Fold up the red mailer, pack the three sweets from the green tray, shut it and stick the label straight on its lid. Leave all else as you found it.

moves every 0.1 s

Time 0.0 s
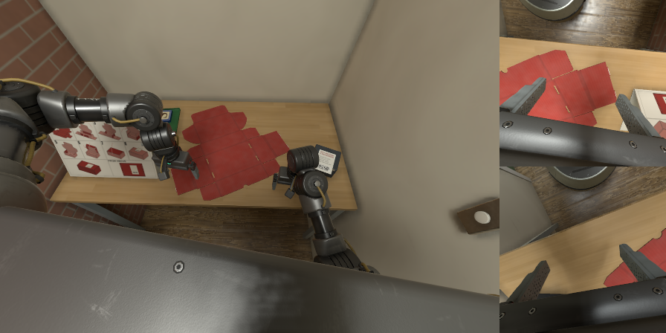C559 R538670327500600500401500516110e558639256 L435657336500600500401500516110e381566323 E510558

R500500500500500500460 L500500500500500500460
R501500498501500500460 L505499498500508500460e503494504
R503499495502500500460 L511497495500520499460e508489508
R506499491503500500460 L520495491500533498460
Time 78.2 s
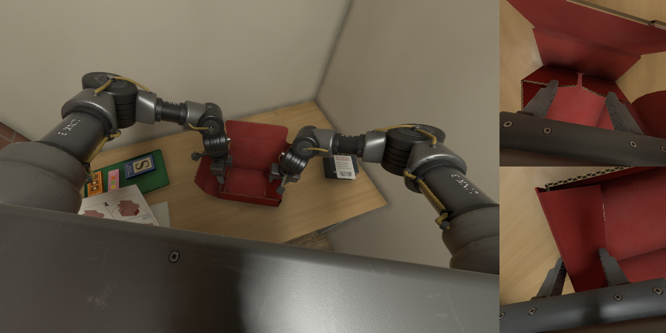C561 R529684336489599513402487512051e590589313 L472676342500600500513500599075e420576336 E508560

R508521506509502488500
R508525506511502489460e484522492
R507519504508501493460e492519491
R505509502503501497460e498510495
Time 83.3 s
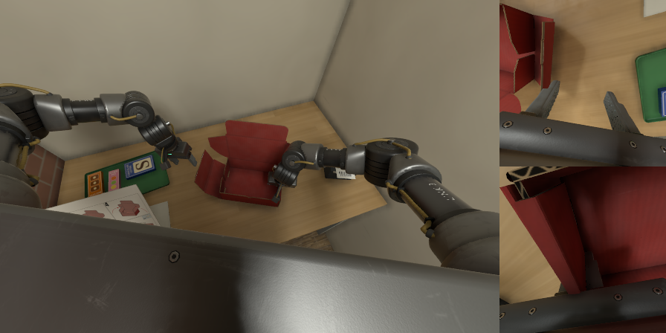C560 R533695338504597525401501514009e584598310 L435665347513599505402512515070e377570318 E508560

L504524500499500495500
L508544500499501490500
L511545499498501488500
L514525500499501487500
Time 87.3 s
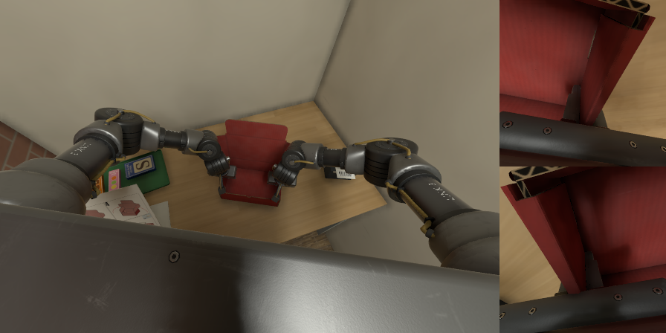C560 R532695339503597525401500514009e584598310 L473693347503596526401500514009e417594329 E508560

L501513500
L501515500
L501517500
L501517500
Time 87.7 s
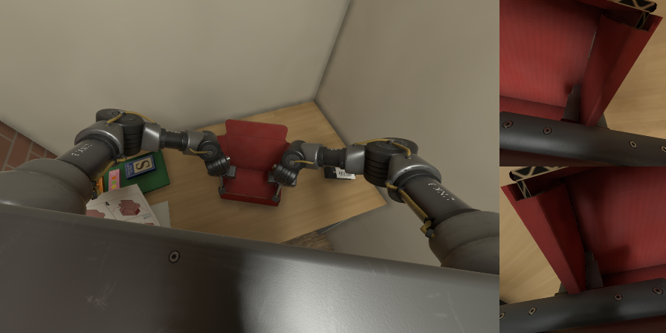C560 R532695339503597525401500514009e584598311 L473694348503597525401500514010e417594329 E508560

hold
hold
hold
R500501501 L501505501
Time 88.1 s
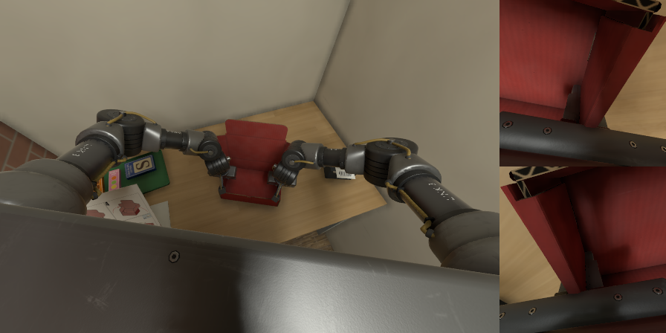C560 R532695339503597525401500514009e584598311 L473695348503597525401499514010e417595329 E508560

R498497503 L500498502
R493494510 L495494510
R487492519 L489491519e491488504
R481491527 L483490526e489485505
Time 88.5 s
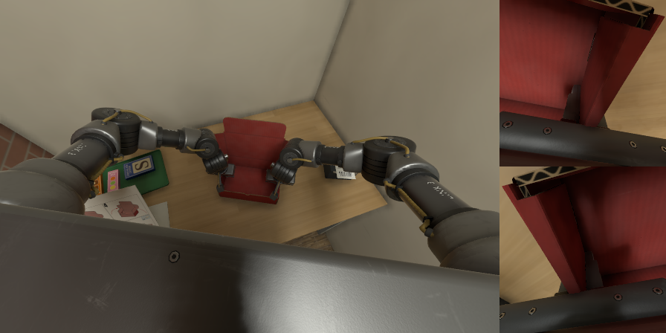C561 R530693341504597526401500514010e581597310 L470693350503597526401500514010e414592328 E508560

R478492533 L479492531e489486504
R476496536 L478497535e490489502
R477501536500500500500 L479501535e494492502
R480503532 L482503530500499500500
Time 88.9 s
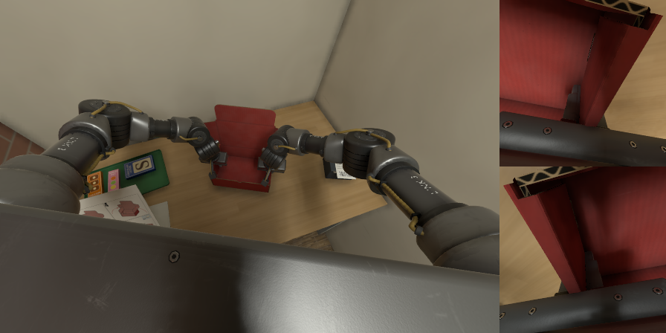C561 R521692354504597525401500513009e568594313 L462691363504597525401500514010e411588329 E508560

R483502525 L485502524
R490503514 L492503514
R495505506 L497504505
R499506500 L501505500
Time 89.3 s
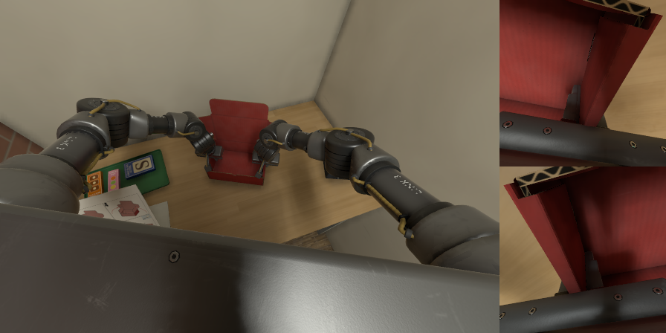C561 R517693362504597525401500513009e558594313 L457693370503597526401500513009e411588329 E508560

R500504499 L502504499
R500503499500500500500 L502503499
R500502499500500500517 L502502498500500500517
hold
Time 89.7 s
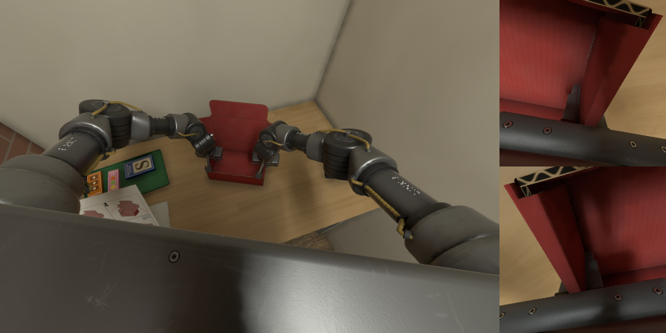C561 R517694362504597525401500513009e557595313 L457694370503597525401500513009e411588329 E508560

L502501499
hold
hold
hold
hold
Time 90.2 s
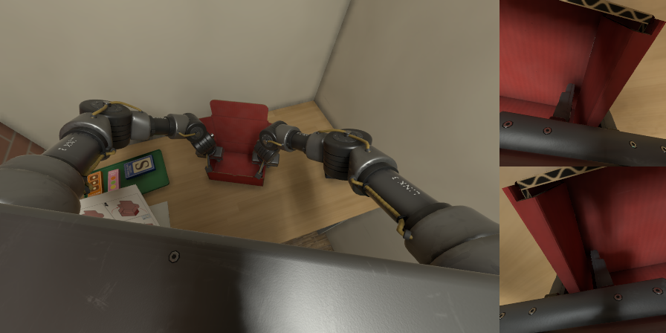C561 R517694362504597525401500513026e557595313 L458694369503597526401500513026e411589329 E508560

hold
R500485497498500500500 L499484496497499500500
R500468494495499501500e513479511 L497465492494500501500e490476507
R501449490493497501500e519468516 L494445488492503502500e485462510
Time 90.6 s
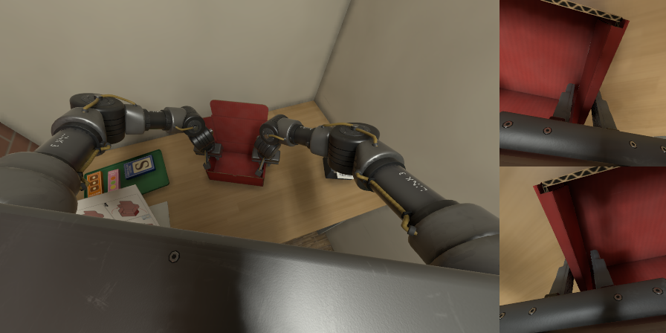C561 R517686360502598521401500512026e560592314 L457686367503598521401500514026e409585330 E508560

R505443485491494500524e522465516 L488440484490508503540e482457509
R512443483492487500500e530466514 L471448485489515504540
R520451484493478500500 L452464488489522504540
R527462488496471501500 L437480493490527504540
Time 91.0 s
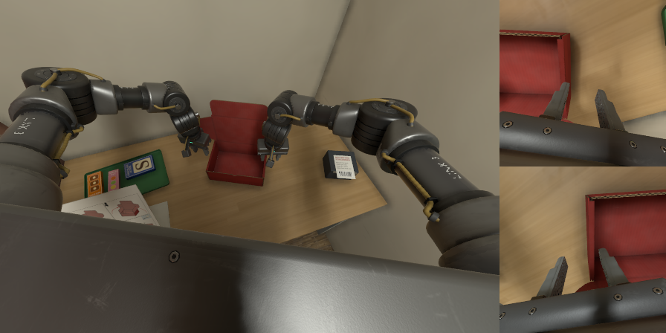C561 R520668355500599513400500496050e571579320 L447669363502600509405499531042e399570332 E508560

R531468492499466502500 L430489497491529503540
R532473494501465502500 L430499498494527502539
R533473494501464503500 L428505496497526501500e463488480
R529475496501464504500 L430509494499525501500
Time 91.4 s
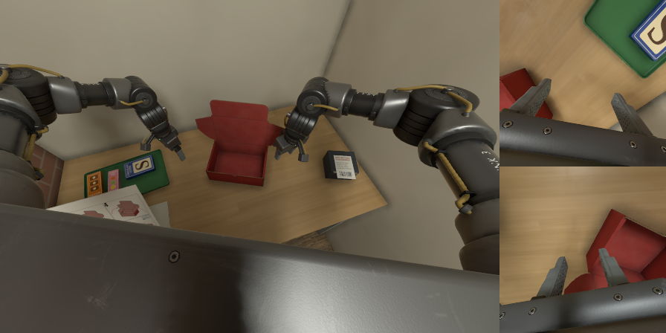C561 R534655352490599510416497446050e590570319 L416667361500600500426500567095e384564324 E508560

R525477501503464505500 L428509494500525501500
R517480509505465506500e531482491 L429509494500524500500
R512484515506466508500e525483492 L429511494500523500500
R508485519507467509500e518487494 L433516495501520500500
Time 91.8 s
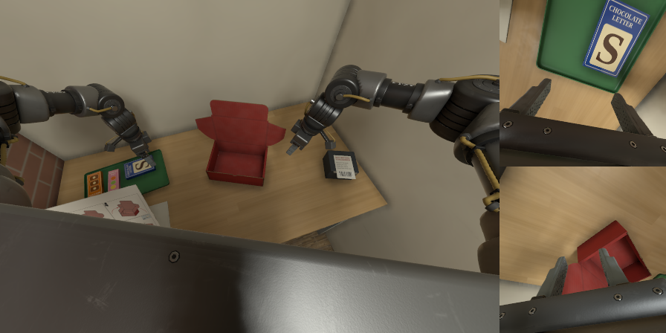C561 R540647356476597509451496413050e604563316 L389671359500600500451500587095e373562316 E508560

R507486520507467509500 L436522496501515500500
R506487517506471508500 L450526498
R505490513505477507500 L463527499500501501500
R503494507503487504500 L481519500
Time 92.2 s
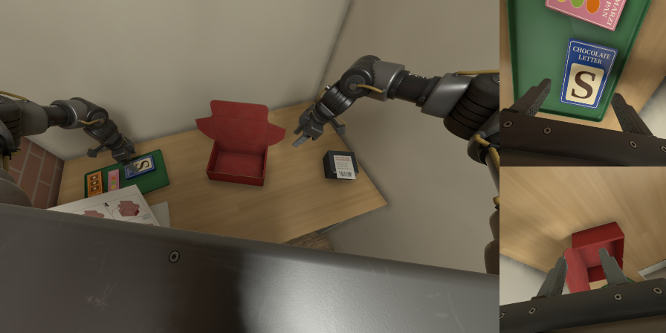C561 R542643361464593506483499402050e608560315 L371681357501600500459500591095e371568312 E508560

hold
hold
R500500499500500500500 L501499499
hold
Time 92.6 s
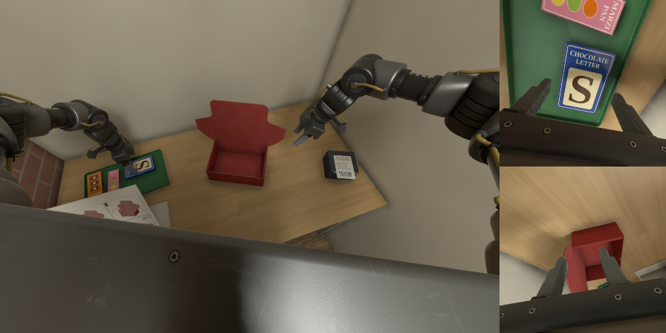C561 R543642362463593505487500401050e608559315 L369682357500600500458500591095e371569312 E508560

hold
hold
hold
R500499499
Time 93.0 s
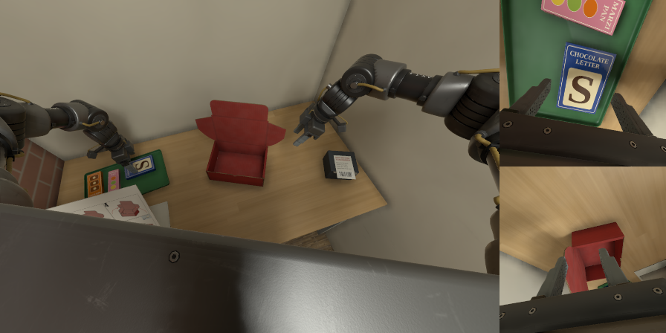C561 R543643362463593505487500401050e608559314 L369683357500600500458500591095e371569312 E508560

L500499499
hold
hold
hold
L502509501
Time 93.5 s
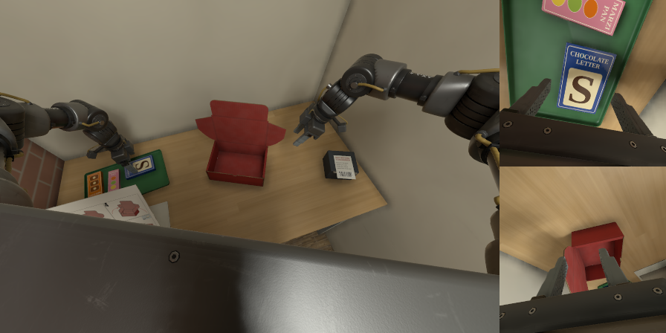C561 R543642362463593505487500401050e608559314 L369682357500600500458500591095e371569312 E508560

L503518502
L503522502
L500518501
L500513500
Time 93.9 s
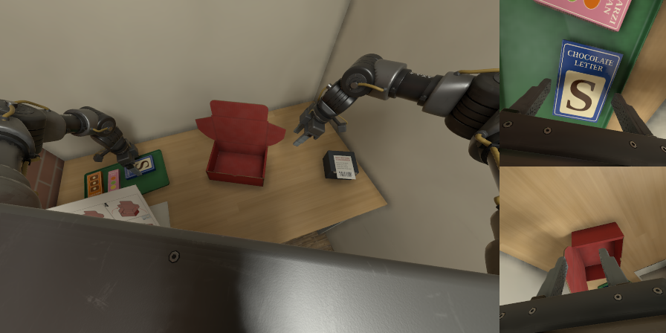C561 R543642362463593505487500401050e608559314 L370690358500600500458500591095e375575314 E508560

R500499499 L500509499
R500499499 L501508500
L501509500
L500508500
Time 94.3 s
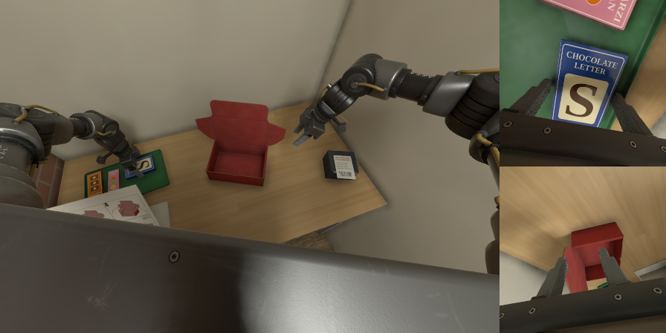C561 R543642362463593505487500401050e608559315 L370694358500600500458500591095e377579314 E508560

L499507500
hold
hold
hold
L500500500500500500497
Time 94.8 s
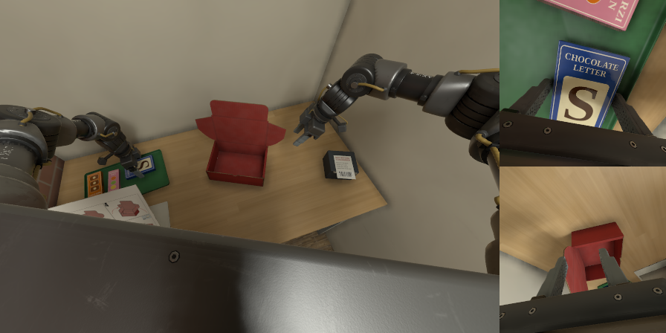C561 R543642362463593505487500401050e608559315 L370695358500600500458500591095e378580314 E508560

L500500500
hold
L500500499500500500497
hold
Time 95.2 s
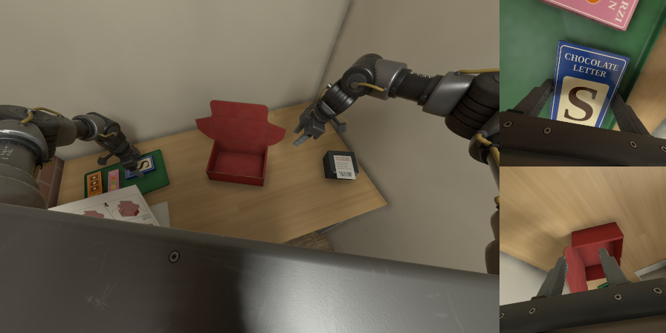C561 R543642362463593505487500401050e608559314 L370695358500600500458500591089e378580314 E508560

L500499500500500500497
hold
L501500500500500500497
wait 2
L501497500
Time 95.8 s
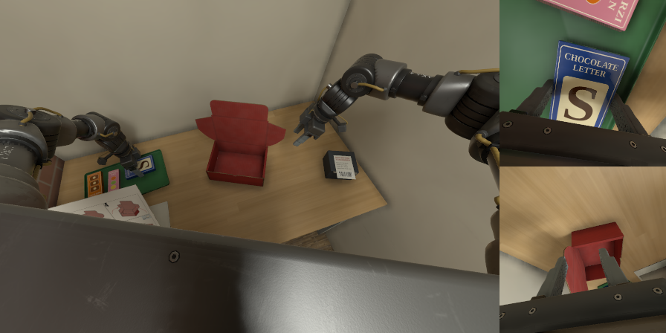C561 R543642362463593505487500401050e608559314 L370695358500600500458500591085e378580314 E508560

L501490500
L500478500
L499465500e482469496
L499465499
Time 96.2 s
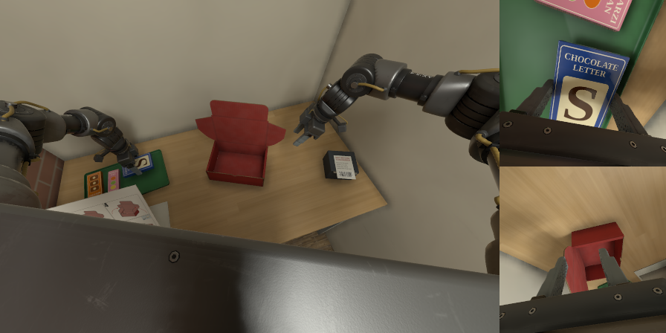C561 R543642362463593505487500401050e608559314 L370690358500600500458500591085e374573313 E508560

L500479499
hold
hold
hold
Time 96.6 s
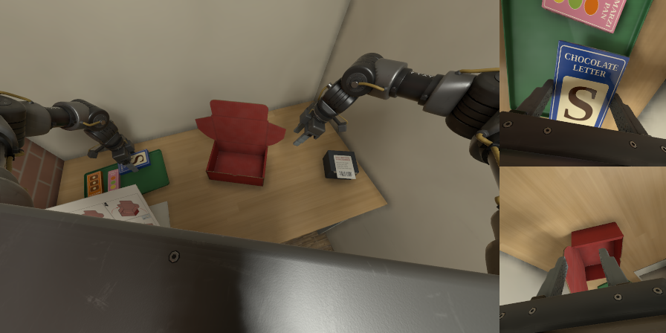C561 R543642362463593505487500401050e608559314 L370682358500600500458500591085e372569313 E508560

L514483501500502499500
L529468502500505499500
L548465504500509500500
L558476502500511501500
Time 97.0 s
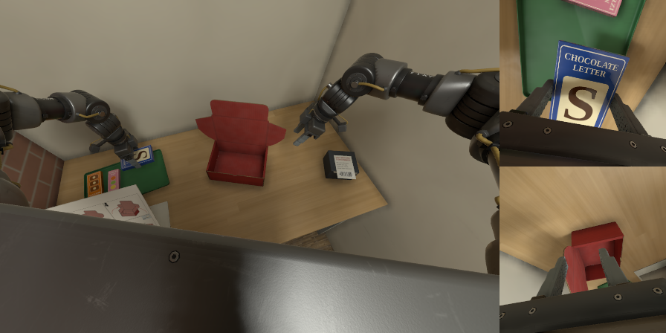C561 R543642362463593505487500401050e608559315 L380674359500600500464500593085e370563313 E508560

L567485504500513500500e518490518
L568488505500514500500e525492523
L568490505499514500500e530494524
L569490504500515500500e534498526
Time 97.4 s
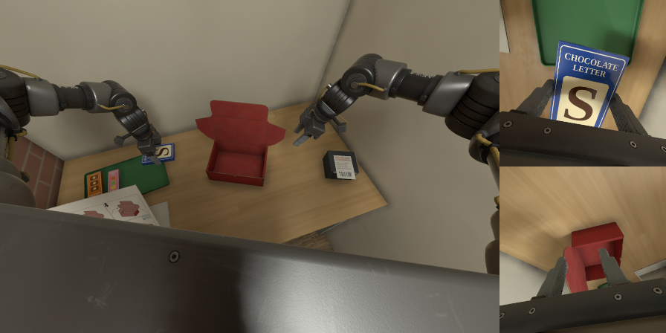C561 R543642362463593505487500401050e608559314 L406669360500600500482500598085e379560321 E508560

L569491504500514499500e537498525
L569491503500514499500e542498526
L570493500500511499500
L569498496500509500500
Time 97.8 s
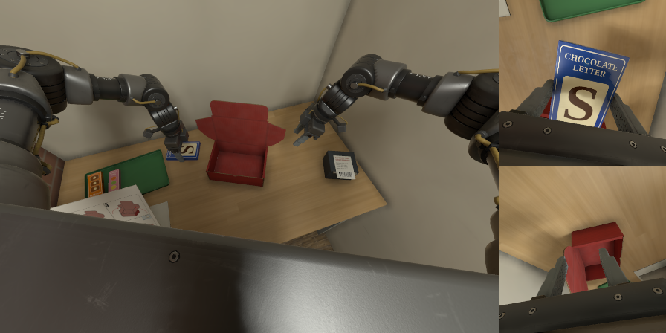C561 R543642362463593505487500401050e608559315 L429666362500600500498500600085e394560331 E508560

L569500494500507500500
L569501493500506500500
L570500493500506500500e556506515
L569502493500506500500e558505512
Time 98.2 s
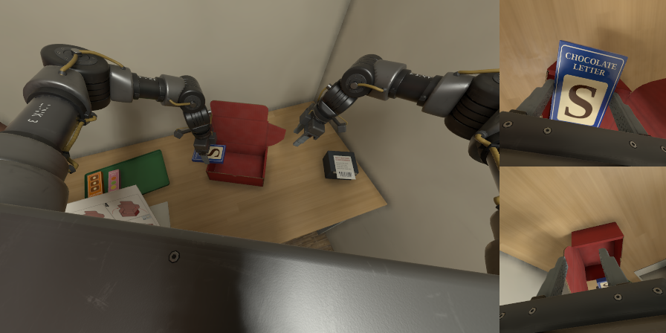C561 R543642362463593505487500401050e608559314 L460666359500600500509500600085e415563338 E508560

L566509493500505500500e558511507
L561521492e558519502
L542540493
L524554496
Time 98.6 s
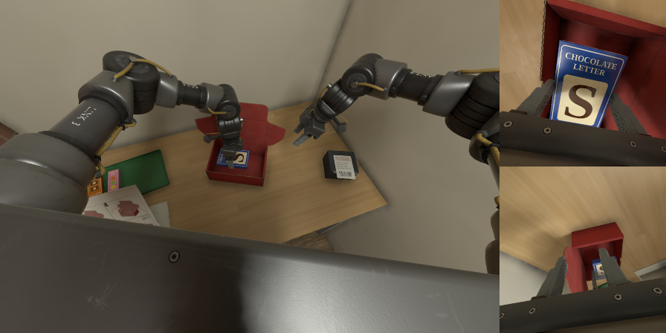C561 R542642362463593505487500401050e607559315 L483674357500600500513500599085e436569339 E508560

L507556498
L501546500
L498530501
L499518500
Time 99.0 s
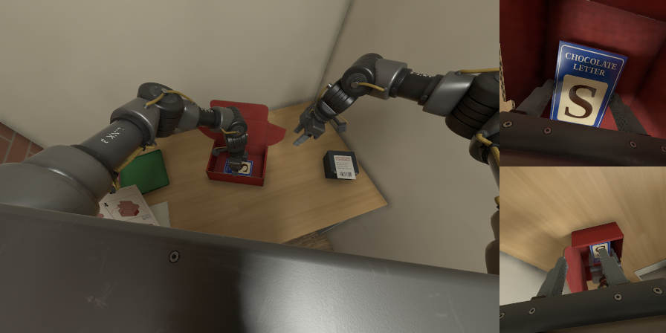C561 R543642362463593505487500401050e608559314 L486691356500600499513501599085e445583334 E508560

L499508501
L499506499500500500513
hold
hold
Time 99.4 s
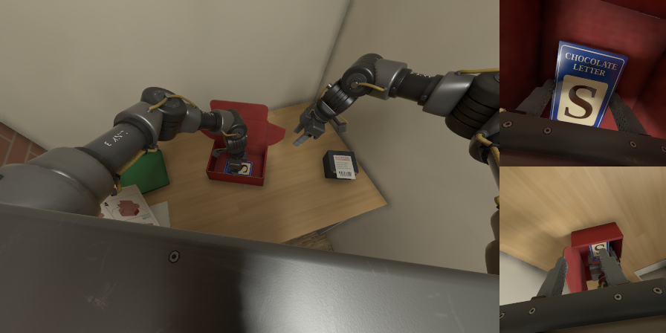C560 R542642362463593505487500401050e608559315 L486694357500600500513500599085e445585334 E508560

hold
hold
hold
hold
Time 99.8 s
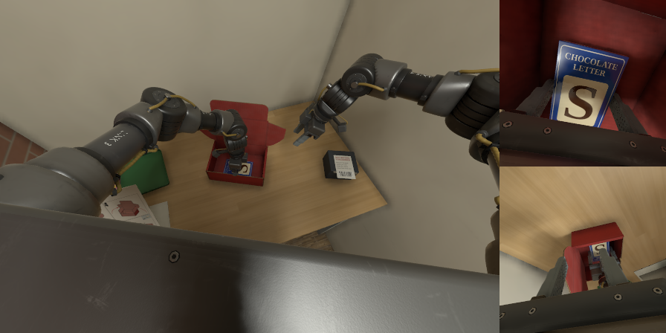C561 R542642362463593505487500401050e608559315 L486694357500600500513500599085e445585334 E508560

hold
hold
hold
hold
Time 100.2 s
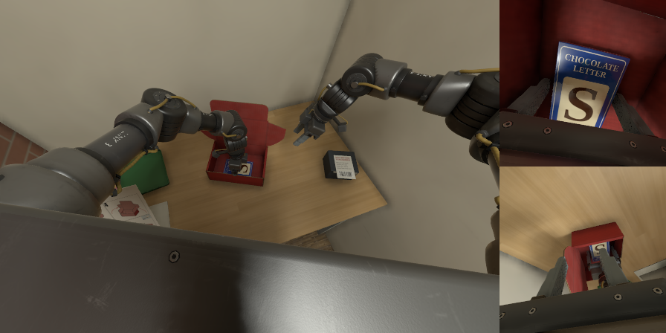C561 R542642362463593505487500401050e608559314 L486695357500600500513500599098e445585334 E508560

L500500500
L500497500
L500482500
L498464501e485473511
L491449502e475461514
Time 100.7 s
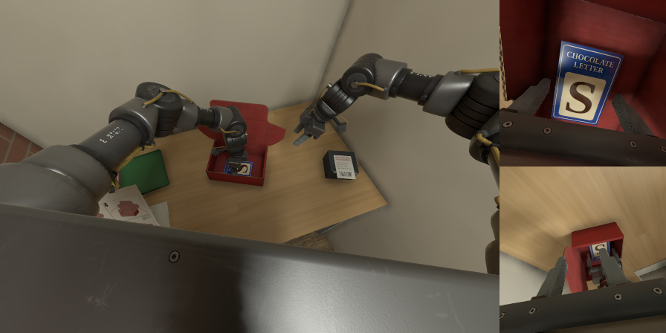C561 R542642362463593505487500401050e608559314 L485689357500600500513500599098e442581335 E508560

L481444502500500500497e466457513
L464449504500501500500e457460510
L449460505499502500500e448466504
L436477504499506500497e443476498
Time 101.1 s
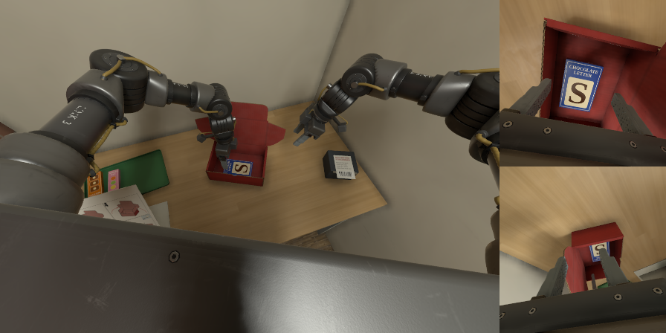C561 R542642362463593505487500401050e607559315 L473669358500600501515499599095e426565339 E508560

L431490503499509500500e442484492
L428497501500511500497e443488488
L428497501500511500500
L429497501500512500497
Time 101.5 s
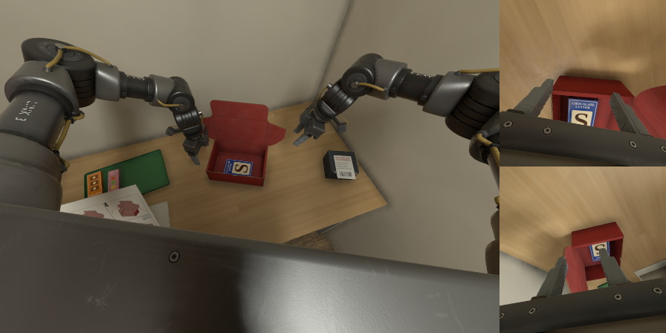C561 R543642362463593505487500401050e608559314 L446666359500600500528500596089e403559335 E508560

L429497499500512500500
L430500494500513500497e449499473
L430504487500514500500
L430506483500514500497e451503465
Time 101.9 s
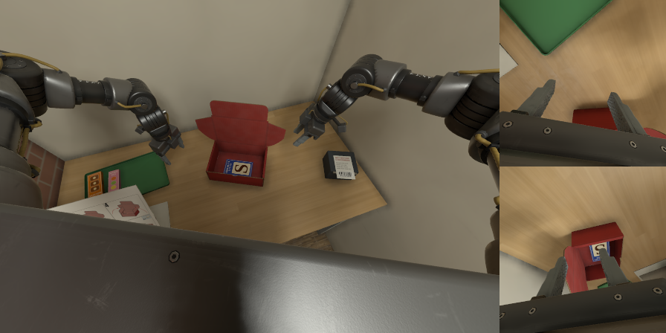C561 R543643362463593505487500401050e607559314 L421666357501600500542500591083e383558324 E508560

L431505482500515501500e455503464
L431505483500515501497e460500464
L432505483500515500500e465500465
L432505483500514500497e468502464
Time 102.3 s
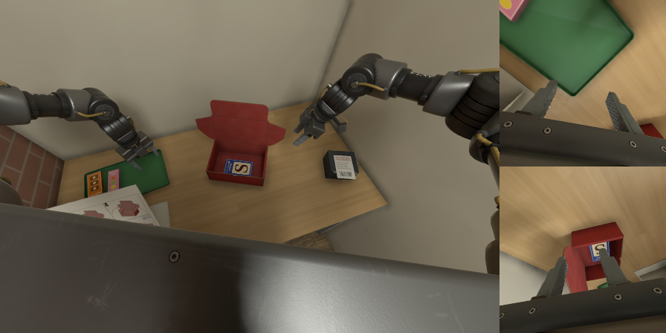C561 R543642362463593505487500401050e608559314 L391668349500600500562500579077e367558310 E508560

L431505483500514500500
L431505484500515500497
L432505483500515500500
L431505482500515501497
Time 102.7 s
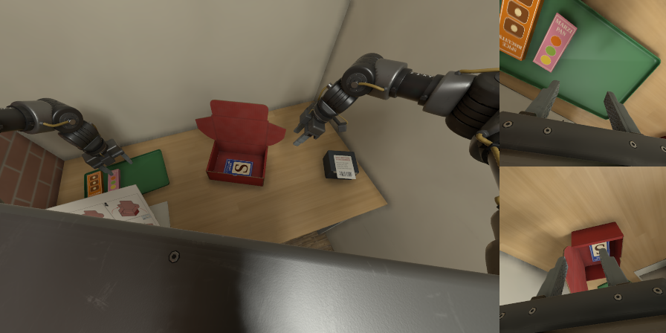C561 R543642362463593505487500401050e608559315 L363670342501600499576500565071e357559298 E508560

L432506483501514501500
L434512484501514500500
L438519485500514500500e501522496
L451524489500512501500e507527504
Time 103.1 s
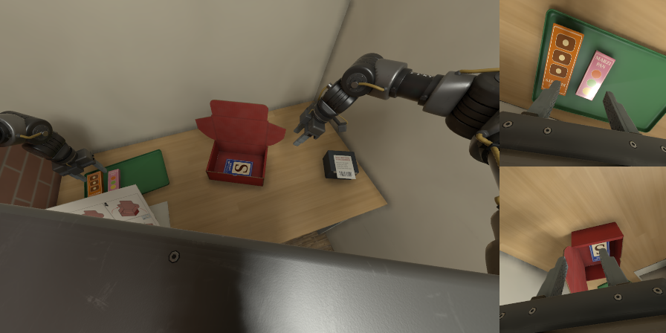C561 R543642362463593505487500401050e608559315 L340674337501600500586499552068e355563293 E508560

L464526491500508501500
L481518496500505501500
hold
hold
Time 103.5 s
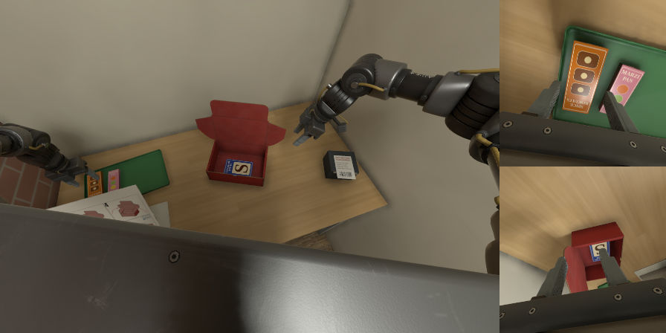C561 R543642362463593505487500401050e608559314 L328682333500600499591500542068e358571295 E508560

hold
L500499500
hold
L500502500
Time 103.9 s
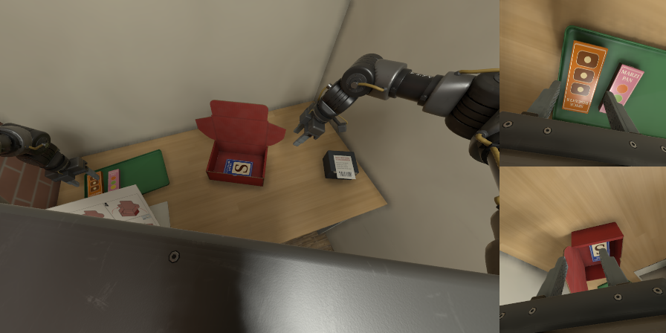C561 R543642362463593505487500401050e608559315 L328682333500600500591500542068e358571295 E508560

L501510499501499500500
L502519497
L502521497500499500500
L501519499
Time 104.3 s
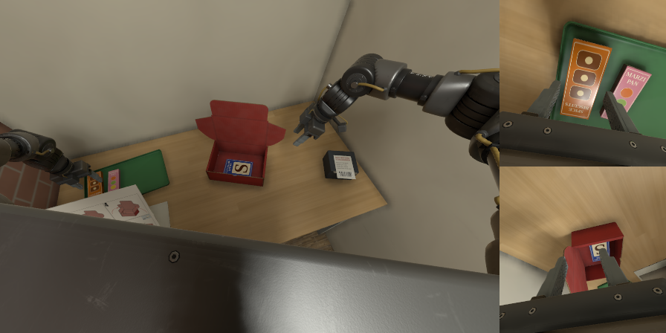C561 R543642362463593505487500401050e608559315 L328688333500600500590500543068e360575296 E508560

L501513500
L500509500
L500505500
L501504500
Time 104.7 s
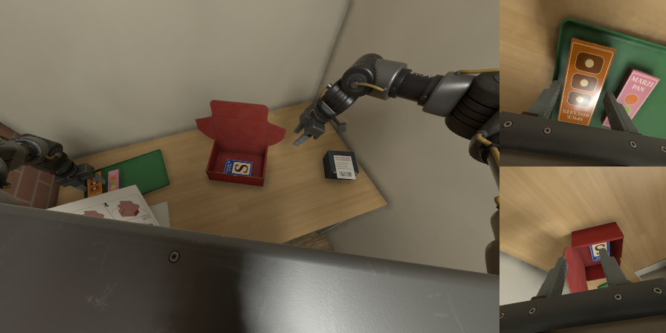C561 R543642362463593505487500401050e608559314 L328692333500600500590500543068e363580297 E508560

L503502501
L503501502
L503502502
L502504501
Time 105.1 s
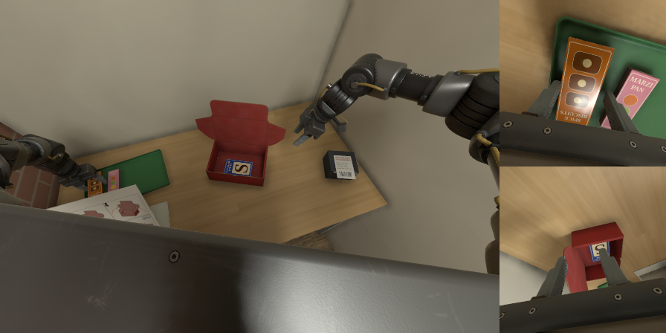C561 R543642362463593505487500401050e608559314 L329693333500600500590500543068e363581298 E508560

L501506500
L500505499
hold
L500501500
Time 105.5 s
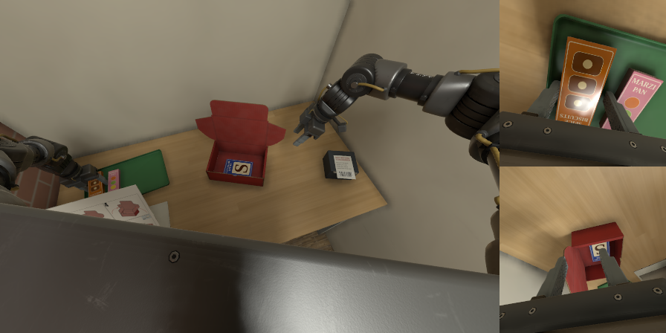C561 R543642362463593505487500401050e608559314 L329695333500600500590500543068e364583298 E508560

hold
L501500500500500500497
hold
hold
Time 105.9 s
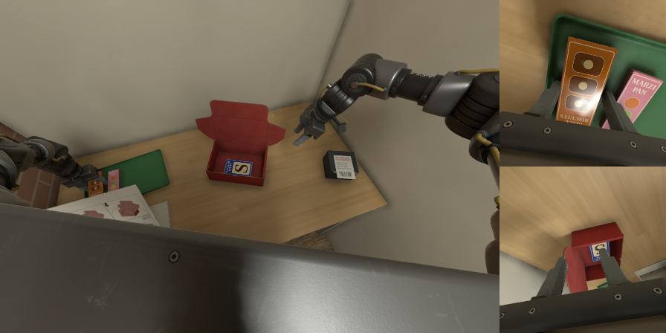C561 R543642362463593505487500401050e608559315 L329695333500600500590500543065e364583298 E508560

L500500500500500500497
hold
L500500500500500500497
hold
